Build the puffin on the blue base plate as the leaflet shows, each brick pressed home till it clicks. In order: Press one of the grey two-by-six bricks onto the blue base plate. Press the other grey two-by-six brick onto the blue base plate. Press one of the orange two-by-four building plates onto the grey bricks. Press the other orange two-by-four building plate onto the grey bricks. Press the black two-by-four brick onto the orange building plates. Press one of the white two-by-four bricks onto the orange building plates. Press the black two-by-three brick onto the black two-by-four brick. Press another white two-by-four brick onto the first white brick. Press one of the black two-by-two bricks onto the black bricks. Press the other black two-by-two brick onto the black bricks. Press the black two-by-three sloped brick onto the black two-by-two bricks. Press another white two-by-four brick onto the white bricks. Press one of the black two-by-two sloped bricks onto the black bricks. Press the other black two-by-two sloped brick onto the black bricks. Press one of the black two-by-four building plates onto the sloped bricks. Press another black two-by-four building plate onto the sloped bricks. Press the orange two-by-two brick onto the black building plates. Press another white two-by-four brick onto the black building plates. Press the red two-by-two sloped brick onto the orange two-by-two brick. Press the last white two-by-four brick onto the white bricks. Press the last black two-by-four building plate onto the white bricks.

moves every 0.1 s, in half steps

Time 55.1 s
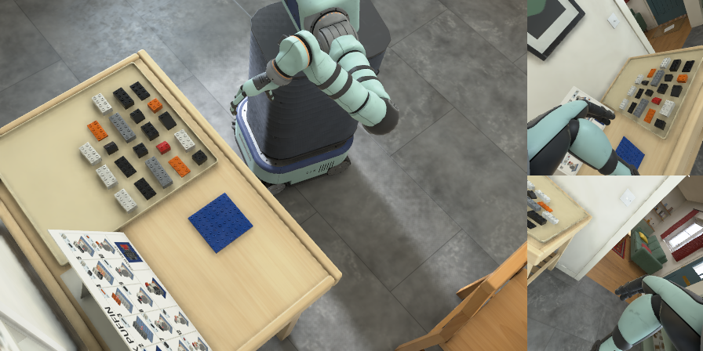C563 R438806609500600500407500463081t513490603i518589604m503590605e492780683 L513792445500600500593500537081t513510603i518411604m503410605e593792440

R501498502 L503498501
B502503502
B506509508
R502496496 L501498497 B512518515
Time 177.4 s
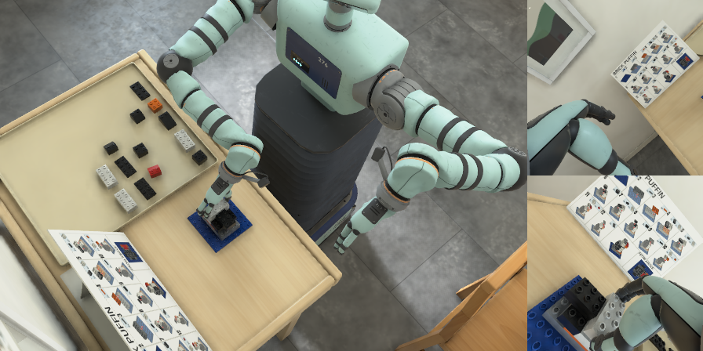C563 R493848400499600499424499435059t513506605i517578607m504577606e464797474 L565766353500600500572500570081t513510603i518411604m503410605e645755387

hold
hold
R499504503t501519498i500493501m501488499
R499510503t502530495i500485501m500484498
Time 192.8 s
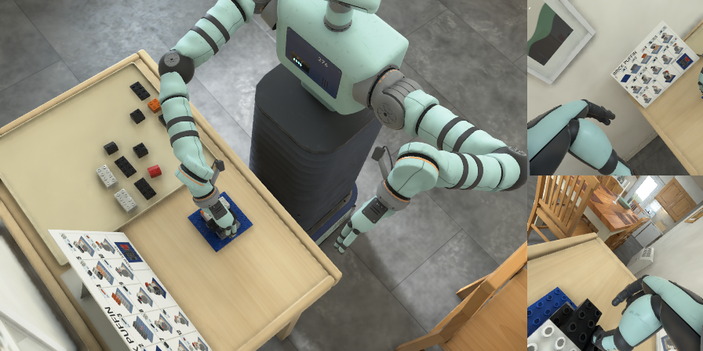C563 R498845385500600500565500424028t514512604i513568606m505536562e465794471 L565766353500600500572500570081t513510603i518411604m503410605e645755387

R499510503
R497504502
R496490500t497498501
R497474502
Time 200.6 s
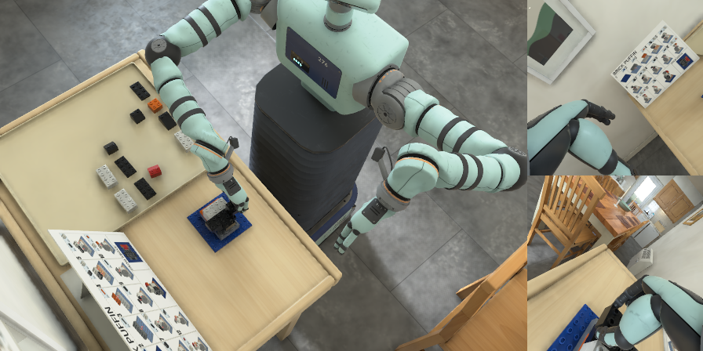C563 R506842399500600499563499423017t513518604i512557605m506537553e456793481 L565766353500600500572500570081t513510603i518411604m503410605e645755387

R499496506
hold
hold
hold
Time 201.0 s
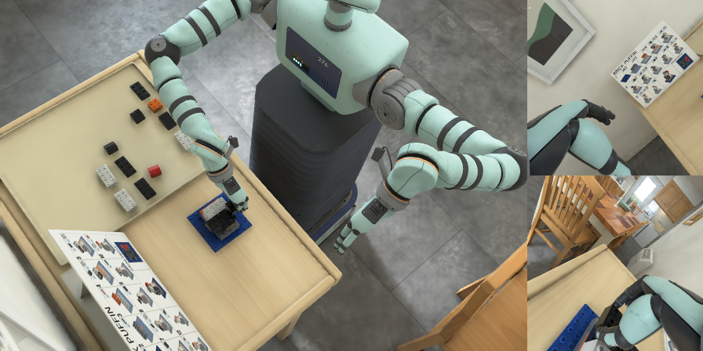C563 R506842400501600499563499423017t513518604i512557605m506537553e456793482 L565766353500600500572500570081t513510603i518411604m503410605e645755387

R501510502501498502500
R501522502503496501500
R499524503
R499518503
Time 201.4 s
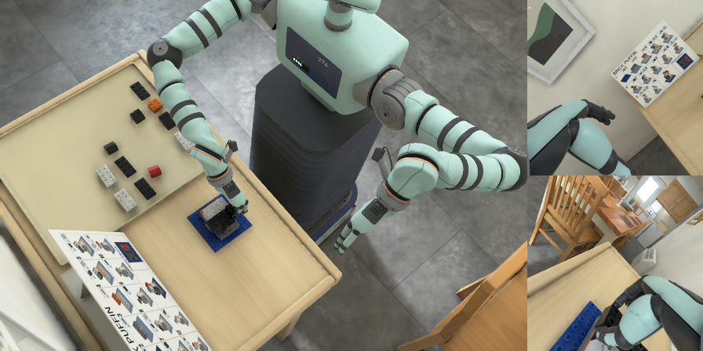C563 R506847399500600501565500424017t513518604i512557605m506537553e457796481 L565766353500600500572500570081t513510603i518411604m503410605e645755387

R499508503498500501500
Rt499512497m500500499
hold
hold
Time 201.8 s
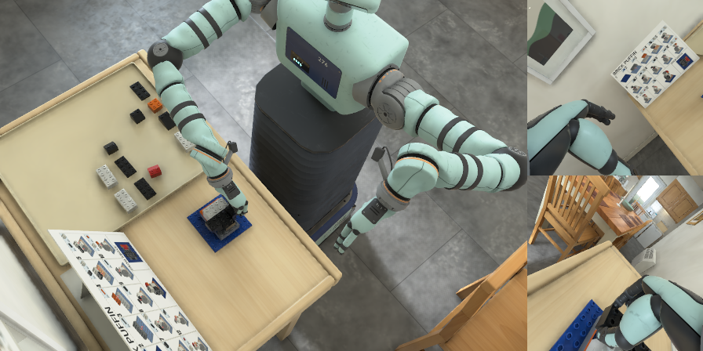C563 R506848399500600500565500424017t511518604i512557605m506537553e457796481 L565766353500600500572500570081t513510603i518411604m503410605e645755387

R499498503
R499500503503502501500
R499502503
R500502504
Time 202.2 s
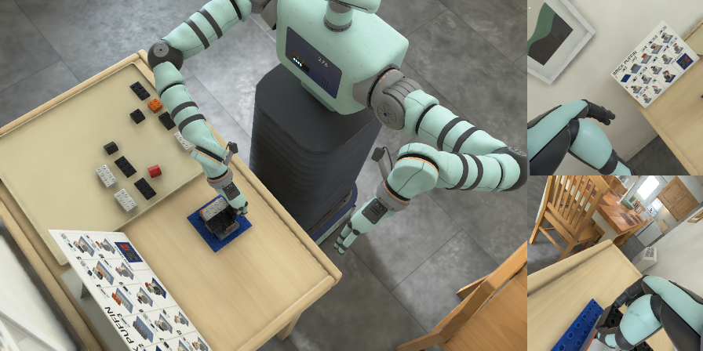C563 R506849400500600501564501423017t511518604i512557605m506537552e457796481 L565766353500600500572500570081t513510603i518411604m503410605e645755387

hold
R499498503
Rt502511498
R499498503
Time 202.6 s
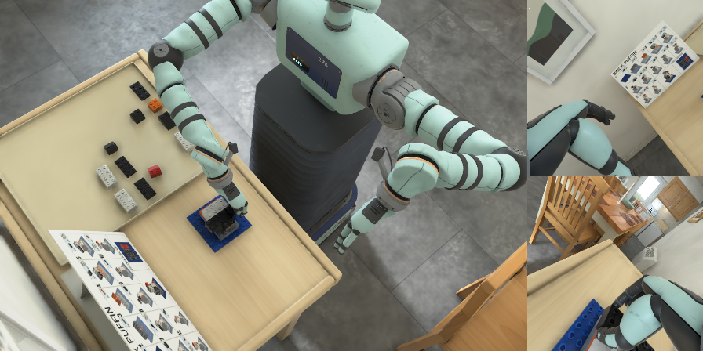C563 R506849400500600501564501423017t511518604i512557605m506537552e457797481 L565766353500600500572500570081t513510603i518411604m503410605e645755387

hold
R499494503
R499490503
R499492503503504493500
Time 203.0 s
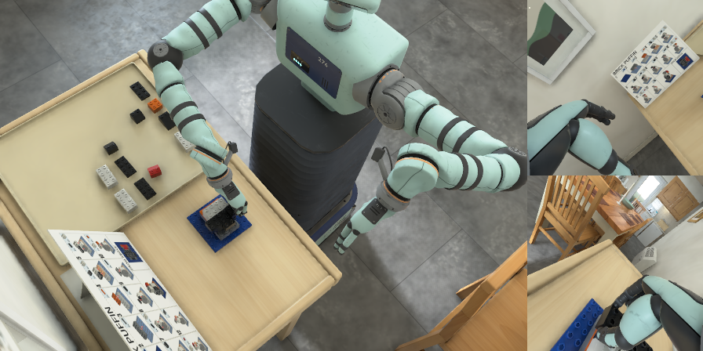C563 R506848400500600502564501423017t512518604i512557605m506537552e457796481 L565766353500600500572500570081t513510603i518411604m503410605e645755387

R498498501507508489500
R498502501505506492500
R499502503
R499500503
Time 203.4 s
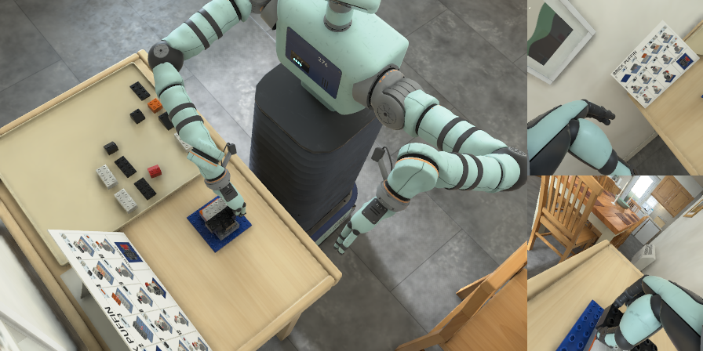C563 R505849399505600505561500421017t512518604i512557605m506537552e457797481 L565766353500600500572500570081t513510603i518411604m503410605e645755387

hold
hold
R499500503
R499504503
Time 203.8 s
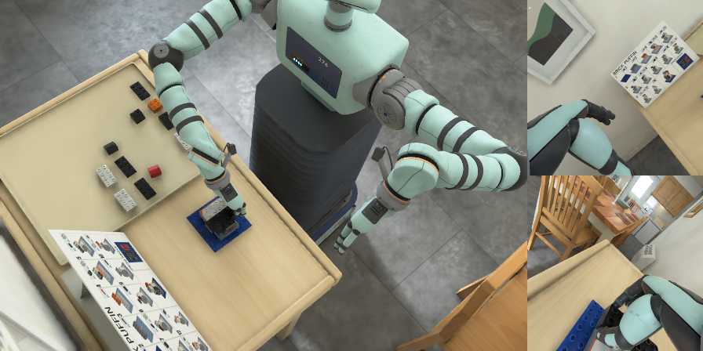C563 R505849399505600505561500421017t512518604i512557605m506537552e458797481 L565766353500600500572500570081t513510603i518411604m503410605e645755387

R499504503
R499502503
R499502503
hold
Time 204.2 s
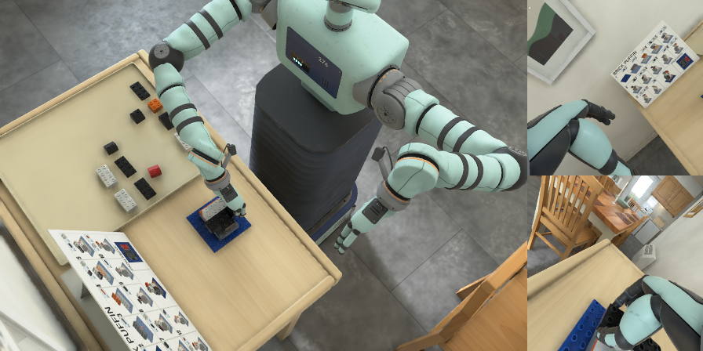C563 R505850400505600504561500421017t512518604i512557605m506537552e458798481 L565766353500600500572500570081t513510603i518411604m503410605e645755387

hold
hold
R501496502t501506499i501494499
Rt499500500i500499500
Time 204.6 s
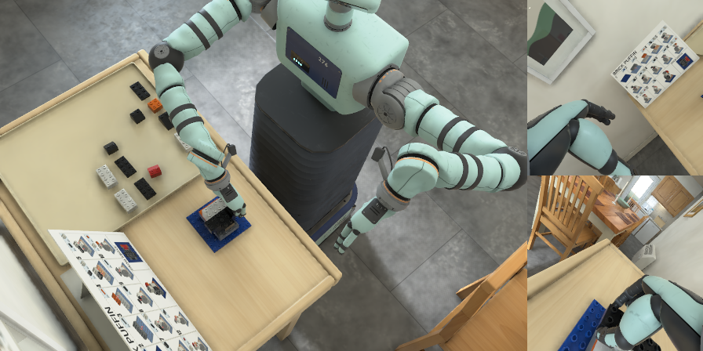C563 R505850399505600504561501421017t512518604i512557605m506537552e458798481 L565766353500600500572500570081t513510603i518411604m503410605e645755387

R499496503t500499500i500501500
R499494503t500499500i500502500
Rt500498500i500502500
R500492504t500497500i500503500
R500484504t500493500i500508500m500499504
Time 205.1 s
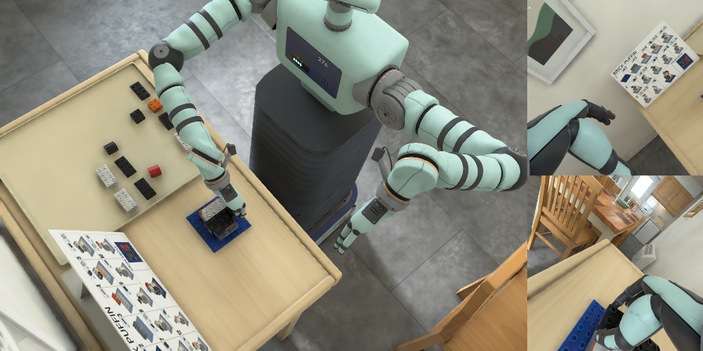C563 R505849400505600505561500421022t511515604i512560606m506537552e457798481 L565766353500600500572500570081t513510603i518411604m503410605e645755387

R501474502t501495500m500499506
R501466502t501498500m500499506
R500464504m500500505
R499470503m500500504
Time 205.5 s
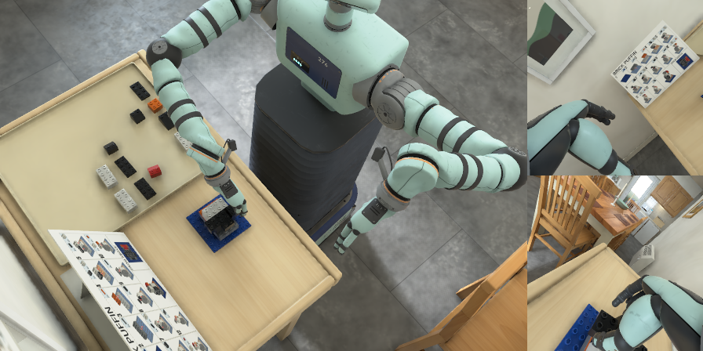C563 R505843399505600504561500421028t512511604i512567606m506536559e456794481 L565766353500600500572500570081t513510603i518411604m503410605e645755387

R501480502
R502488503
R500494504
Rm500500501
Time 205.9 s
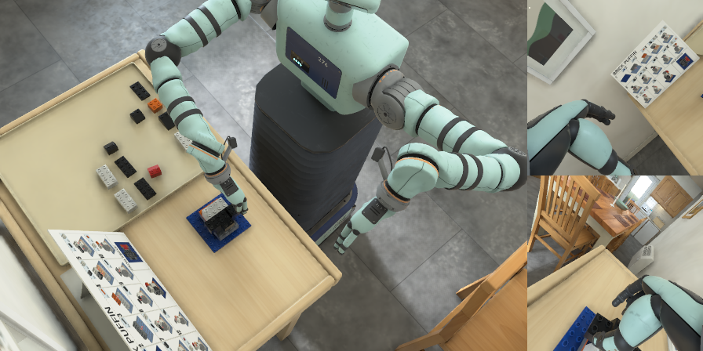C563 R505841399505600504561500421028t512511604i512567606m506536562e456792481 L565766353500600500572500570081t513510603i518411604m503410605e645755387

hold
R500498500
R501498490498498501500
R502498480496498505500
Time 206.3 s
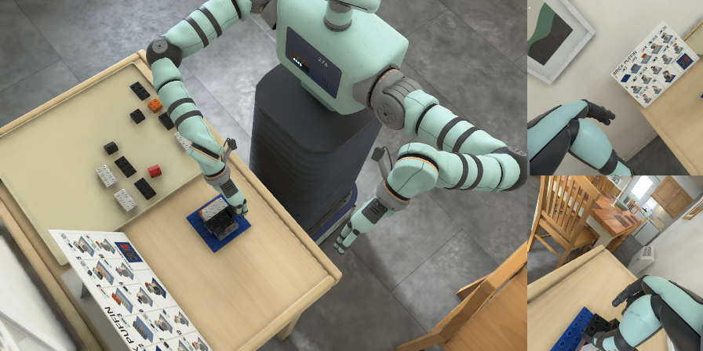C563 R505841398504600504562500421028t512511604i512567606m506536562e457793480 L565766353500600500572500570081t513510603i518411604m503410605e645755387

R504502472494496506500
R504504469494496506500
R502508480496498505500
R500512493497498502500
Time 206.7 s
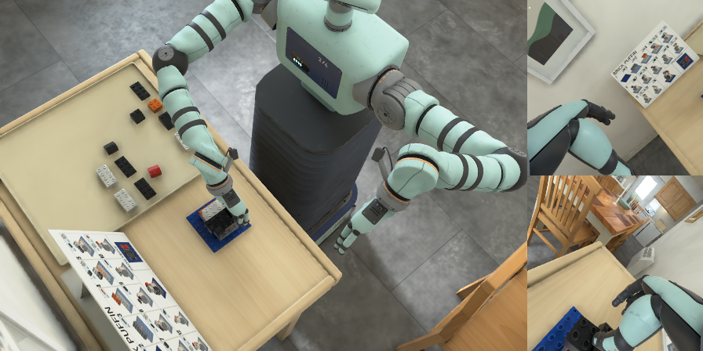C563 R506843392501600501564500423028t512511604i512567606m506536562e461793475 L565766353500600500572500570081t513510603i518411604m503410605e645755387

R500514500
R500512504e502504499
R500510504
R499512503
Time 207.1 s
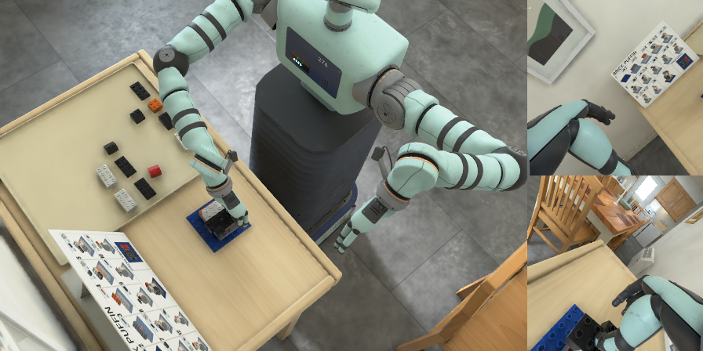C563 R506845391500600500564500423028t510512604i512567606m506536562e461794475 L565766353500600500572500570081t513510603i518411604m503410605e645755387

Rt503499501
hold
R501492506t506499501
R501476506
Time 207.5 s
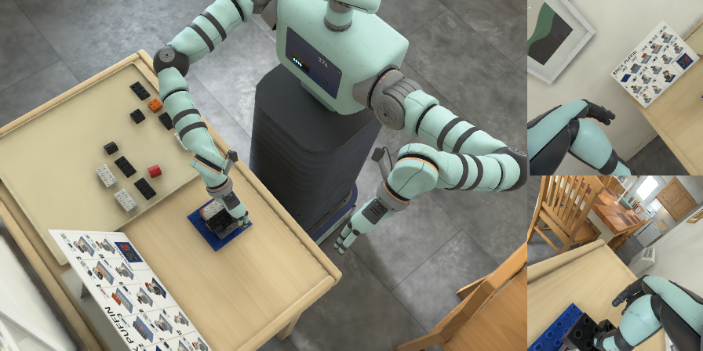C563 R506845392500600501564501423029t513511605i512567606m506536562e461794475 L565766353500600500572500570081t513510603i518411604m503410605e645755387

R500458504t503500500
R499456503t499500500
R501470502
hold
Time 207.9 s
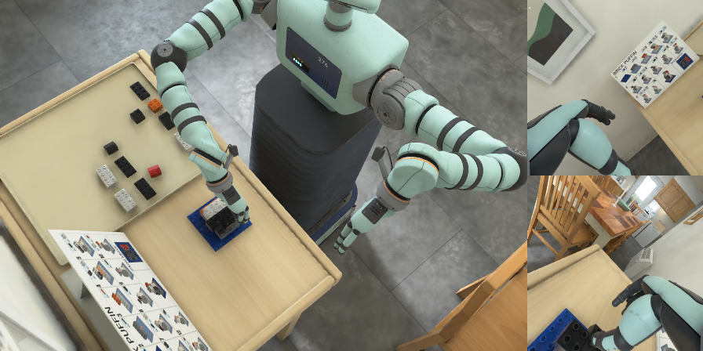C563 R506838391500600500564500423029t513511605i512567606m506536562e460790475 L565766353500600500572500570081t513510603i518411604m503410605e645755387

hold
hold
R500490504 L500490504
R500476504498500501500e508498502 L501476506e503476505
R500462504e518492506 L504462507e506454510
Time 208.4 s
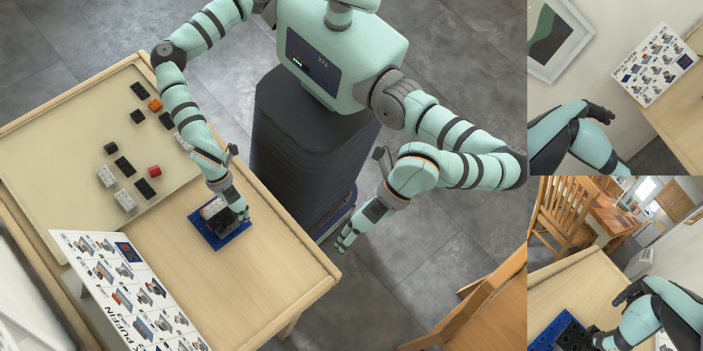C563 R506836391500600500564500423029t513511605i512567606m506536562e461790475 L565764353500600500572500570081t513510603i518411604m503410605e645753388

R500458504e520484506 L504456507e508438516
R501468506e518490503 L501466506e506440517
R499484503e514502500 L498482501e502458515
Re509510499 L497496499
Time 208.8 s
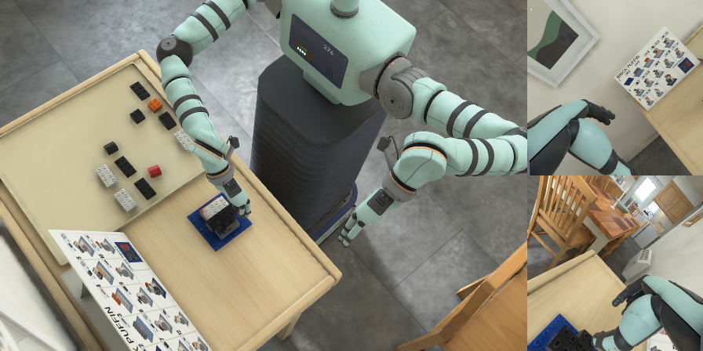C563 R506829392500600500564500423029t513511605i512567606m506536562e464787477 L565757354500600500572500570081t513510603i518411604m503410605e647741391

hold
hold
hold
R501496506500500500500
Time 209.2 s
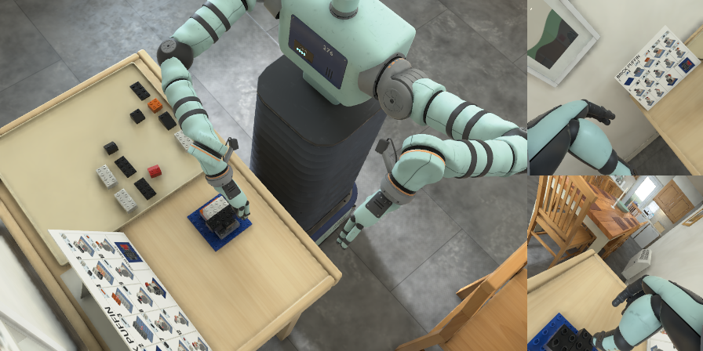C563 R506829391500600500564500423029t513511605i512567606m506536562e464788477 L565757353500600500572500570081t513510603i518411604m503410605e647741391

Ri501502500m500500501
Rt500495500i502507500m499502511
Rt500487500i503513500m498510528
Rt500482499i504518499m498535539
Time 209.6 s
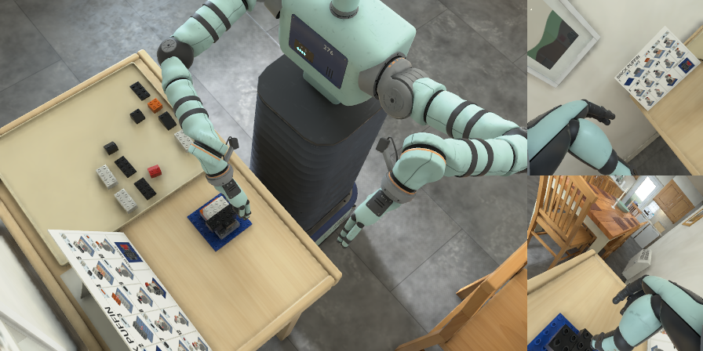C563 R506829392500600500564500423038t513506605i514574606m505537575e464788477 L565757353500600500572500570081t513510603i518411604m503410605e647741391

R501496502t500484498i504513499m499546530
Rt500490498i503508498m500542514
Ri501503499
Rm500511500
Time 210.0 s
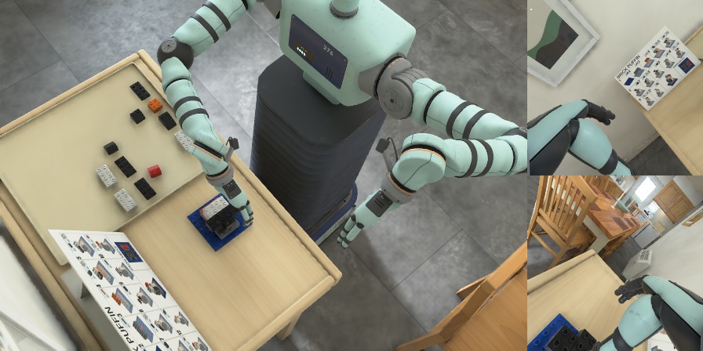C563 R506829391500600500564500423081t513490603i518588604m504586606e464788477 L565757353500600500572500570081t513510603i518411604m503410605e647741391

Ri500501500
Rt500503501i500498501m500500499
R494498513500504500500t500512501i500489501m500493499
R485502528500510500500t500516501i500485501m500489500
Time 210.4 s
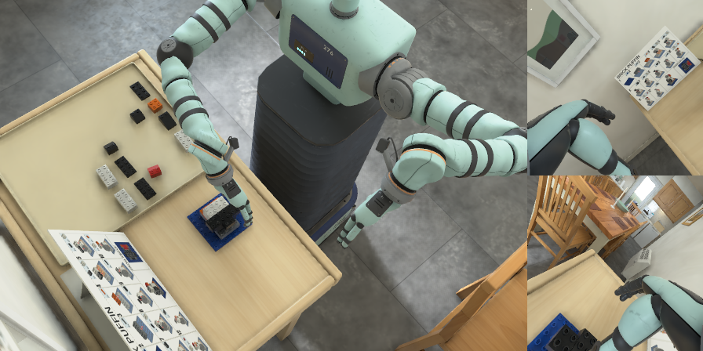C563 R505829392500600500563500422080t513493604i518585605m503587605e464788478 L565757353500600500572500570081t513510603i518411604m503410605e647741391

R473506547500518500500t500513500i500488500m500487500
R461510566500528500500t500504500i500496500m500489500
R455512575500534500500t500503500i500497500m500495500
R453512576502536499500t500504500i500499500m500501500
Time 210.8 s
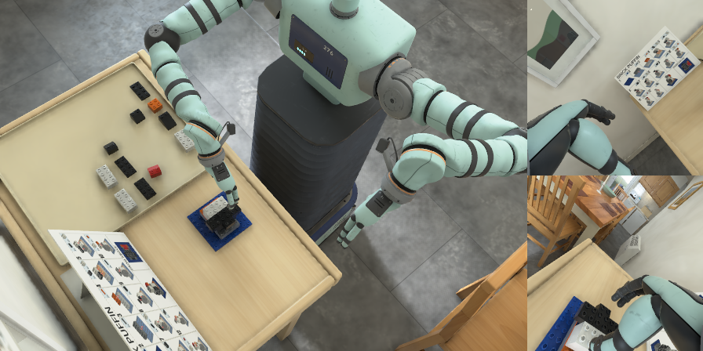C563 R497832405500600500546500411056t513505604i518574605m504573605e454789491 L565757353500600500572500570081t513510603i518411604m503410605e647741391

R455512572502536499500t500508500i500496500m500501500
R459512570500536500500t500501500i501500500m500499500
R461512566500536500500t500498500i500499500m500497500
R460510565502538499500
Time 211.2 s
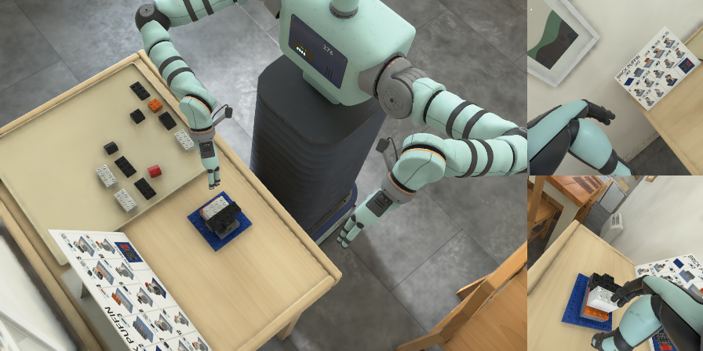C563 R488835420500600499520499402051t513509604i518572605m504573605e447790508 L565757353500600500572500570081t513510603i518411604m503410605e647742391

R460510565502538499500
R462510564501536502500
R462510564501536502500
R462510564502536499500
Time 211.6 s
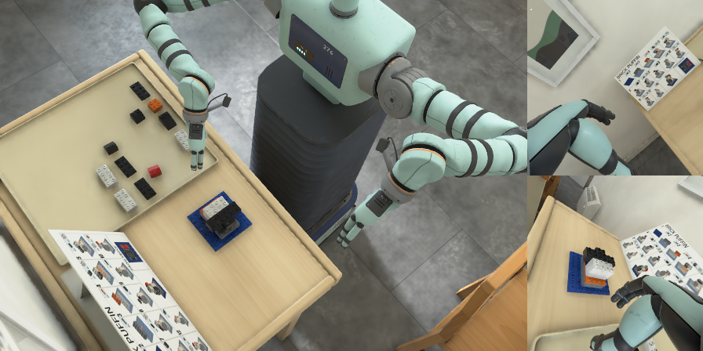C563 R479838434500600499491499400052t513507604i518572605m504572605e445791523 L565757353500600500572500570081t513510603i518411604m503410605e647742391

R463512563502536499500
R463512563501536502500
R462510564501538502500
R458510566502538499500
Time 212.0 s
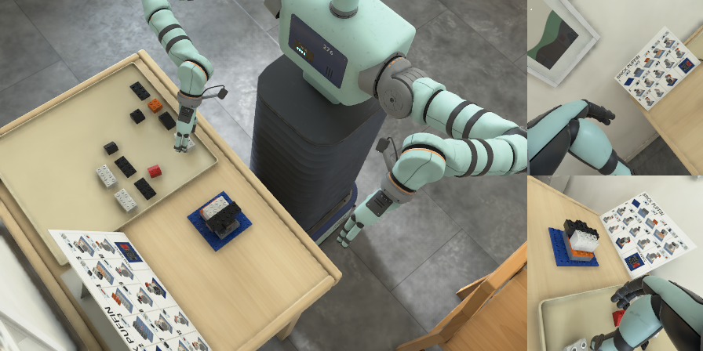C563 R470841448500600499463500407052t513507604i518572605m504572605e445791537 L565757353500600500572500570081t513510603i518411604m503410605e647741391

R459512567502536499500
R459512570501536502500
R455514572501536502500
R455518575500536500500
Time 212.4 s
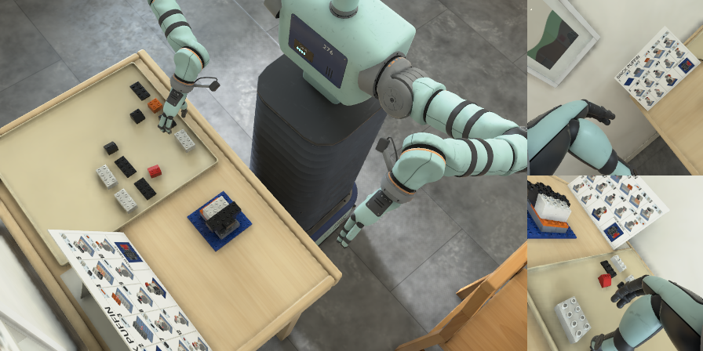C563 R461844463500600500438500422052t513507604i518572605m504572605e447788551 L565757353500600500572500570081t513510603i518411604m503410605e647741391

R459522567500532500500
R466528556503526501500
R478530537503516501500
R492528517
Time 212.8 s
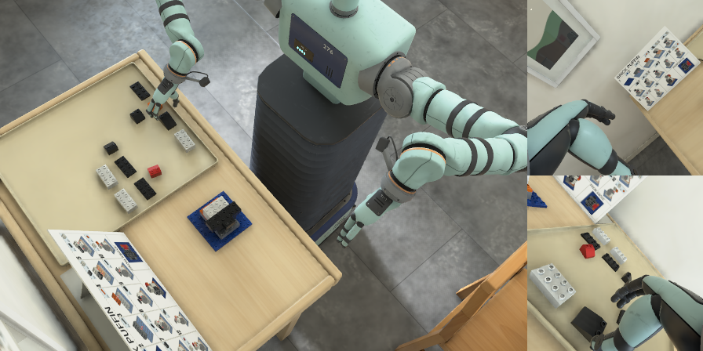C563 R453850475501600500424501435052t513507604i518572605m504572605e451786560 L565757353500600500572500570081t513510603i518411604m503410605e647741391

R499518506
hold
hold
R501496502
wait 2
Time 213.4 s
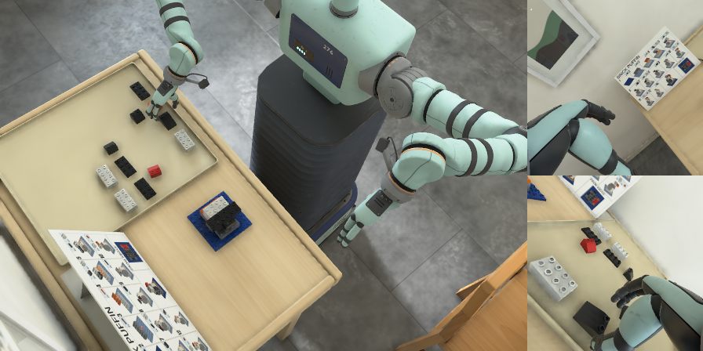C563 R453853476501600500424501435052t513507604i518572605m504572605e451788560 L565757353500600500572500570081t513510603i518411604m503410605e647741391

hold
R500498500
hold
hold
R503508501498500501500t500501500i500499500m500499500
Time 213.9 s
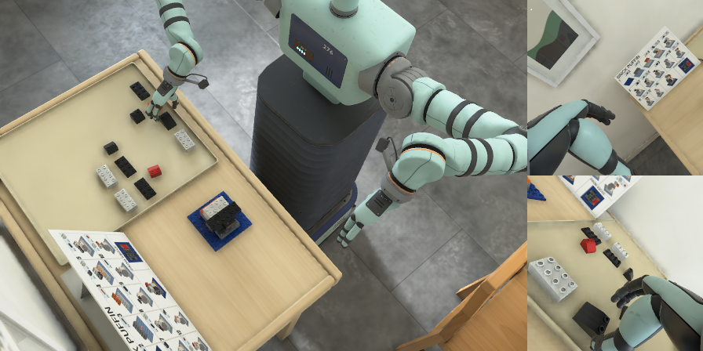C563 R453853475500600500424500435052t513507604i518572605m504572605e451788560 L565757353500600500572500570081t513510603i518411604m503410605e647741391

R502520499t500505500i500495500m500495500
R500526500
R501524502t500505500i500495500m500495500
R501516502t500504500i500495500m500495500
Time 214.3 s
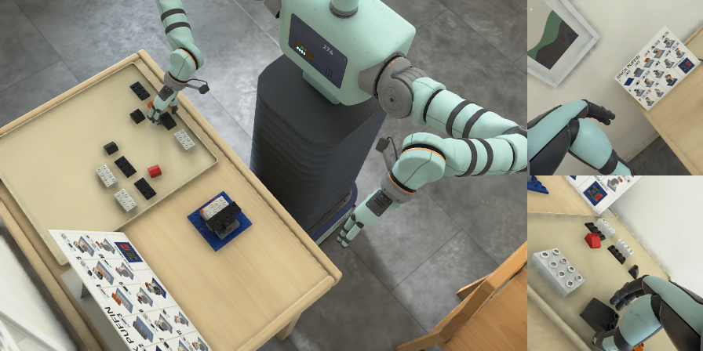C563 R453859475500600500424500435042t513512604i518566605m504567605e452792560 L565757353500600500572500570081t513510603i518411604m503410605e647741391

R501506502t500504500i500495500m500495500
R501500502t500504500i500495500m500495500
Rt500504500i500495500m500495500
Rt500504500i500495500m500495500
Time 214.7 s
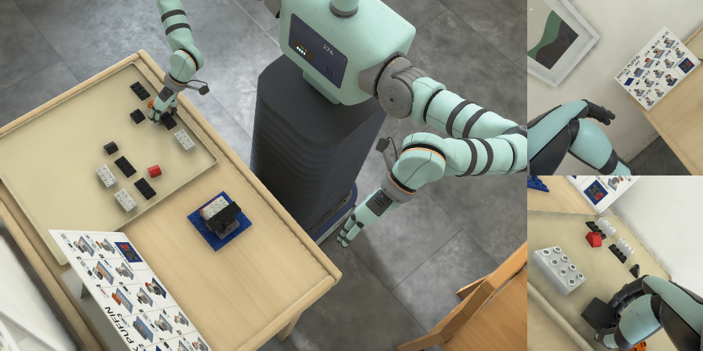C563 R453860475500600500424500435031t513516604i518560605m504560605e452793560 L565757353500600500572500570081t513510603i518411604m503410605e647741391

Rt500504500i500495500m500495500
Rt500499500i500497500m500495500
R501498502t500504499i500497499m500499499
Rt501511498i500494498m500498499
Rt501518496i500491498m500497499
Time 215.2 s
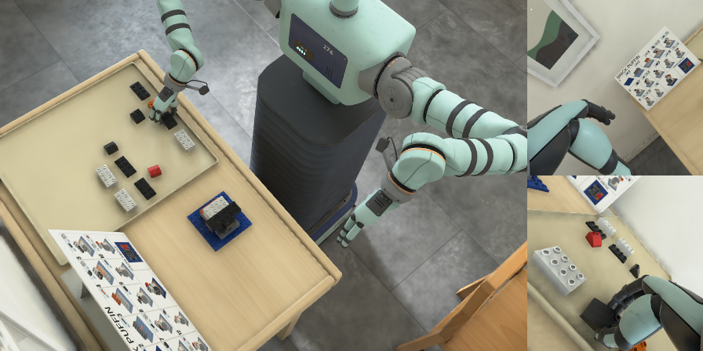C563 R453860475500600500424500435028t513517604i518557605m504558605e452793560 L565757353500600500572500570081t513510603i518411604m503410605e647741391

R501498502t501518496i500491498m500496499
Ri500489497m500494498
hold
hold
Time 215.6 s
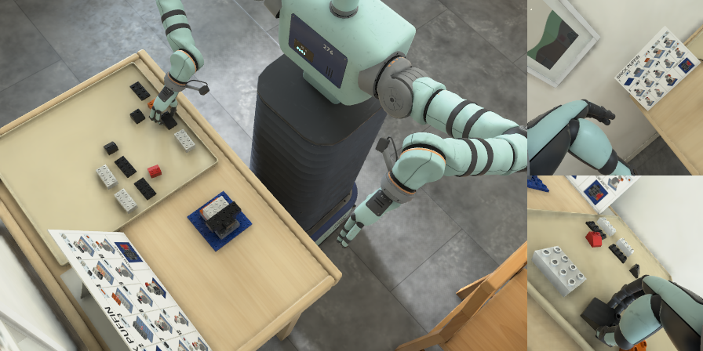C563 R453860475500600500424500435027t513518604i518557605m504558605e452793560 L565757353500600500572500570081t513510603i518411604m503410605e647741391

R501482502i499489497
R503464498
R512448481
R525440461e481494458
